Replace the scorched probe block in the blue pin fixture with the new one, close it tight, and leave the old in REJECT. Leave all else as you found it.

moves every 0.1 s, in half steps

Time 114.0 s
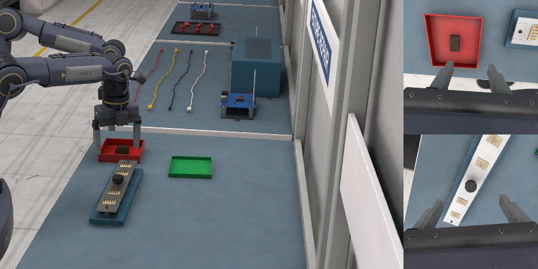C522 R448685672500600500590500544100e387618623 L439693735500600500490500401060e363616740

hold
hold
hold
hold
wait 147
done
